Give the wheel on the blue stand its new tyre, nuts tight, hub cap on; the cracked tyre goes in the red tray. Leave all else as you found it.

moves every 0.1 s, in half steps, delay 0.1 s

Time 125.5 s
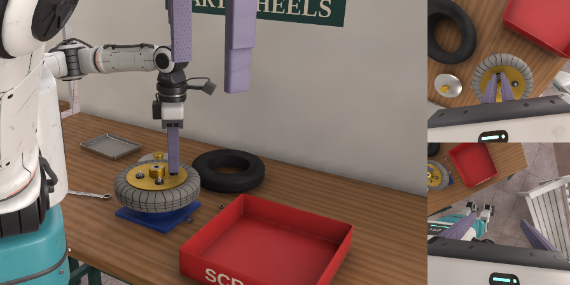C524 R501533379500600500544500410128e472502320 L481626509500600500529500404012e415570543

L500500498498388500500e500498500
L500500498500386500500
L500500498500386500500
L500500498500386498500
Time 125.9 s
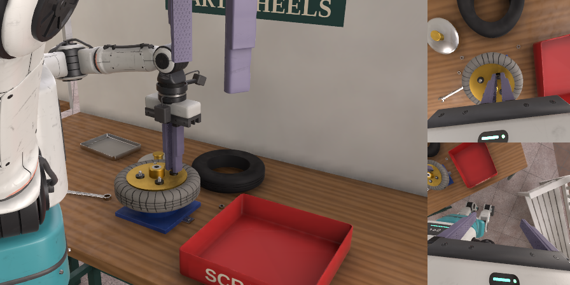C524 R501533379500600500544500410128e472502320 L481626509500600500592500460012e415570543

L500500498500386498500
L500500498498394500510e500500500
L500500498498434500506
hold
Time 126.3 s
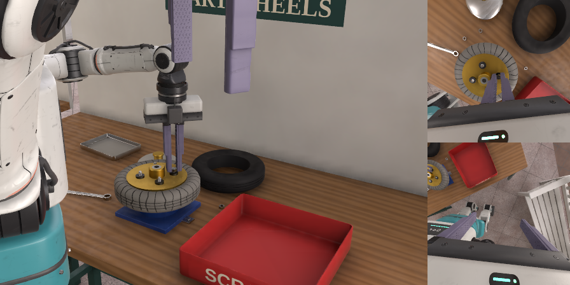C524 R501533379500600500544500410128e472502320 L481626509500600500595500530016e415570543

L500500500
L500498500500506500500
L500484500500542500500
L500470498500582500500
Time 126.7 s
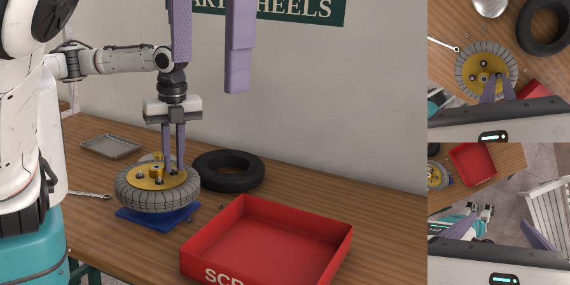C524 R501533379500600500544500410128e472502320 L481625509500600500598500518018e415570543

L500478498500604500500
L502492500500614500500
L500500502500616500500e500494500
L500500502500616500500
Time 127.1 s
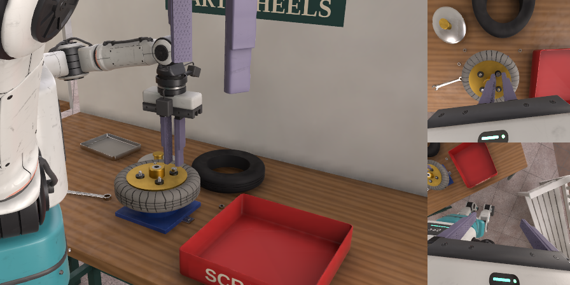C524 R501533379500600500544500410128e472502320 L481622508500600500579500438018e416569543

L500500500500616500500
L500500500500616500500
L500500500500616500500e502492500
L500500500502616500500
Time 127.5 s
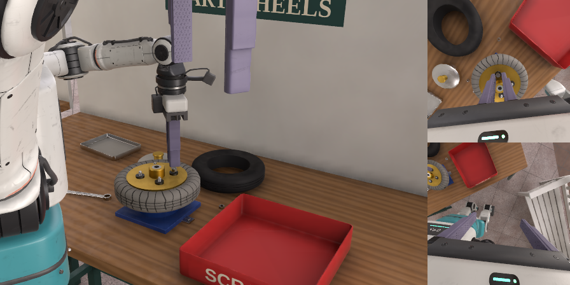C524 R501533379500600500544500410128e472502320 L481622508500600500502500400018e416568543

L500500500502616500500
L500500500500618500500
L500500502500618500500
L498500502500616500500
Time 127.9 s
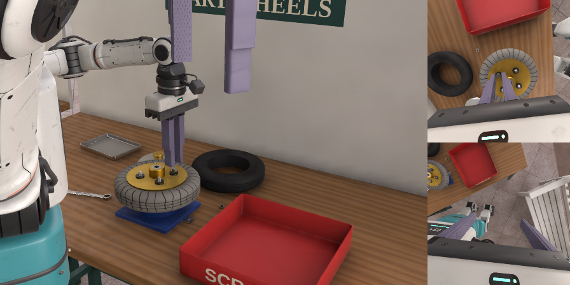C524 R501533379500600500544500410128e472502320 L481622509500600500423500436018e416568543

L500500500500616500500e500496500
L500502500500616500500
L500502500500616500500
L500500500502616500500
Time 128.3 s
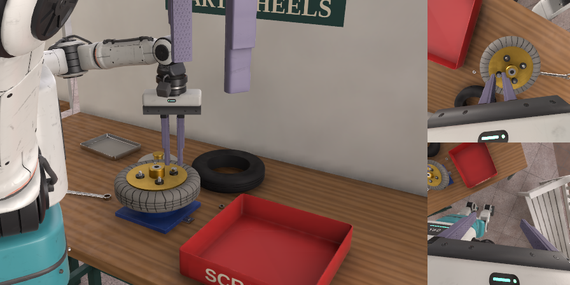C524 R501533379500600500544500410128e472501319 L481622509500600500402500520018e415568543

L500498500502616500500e502496500
L500500500500616500500
L500500500498616500500
L500502500500616500500e500496500
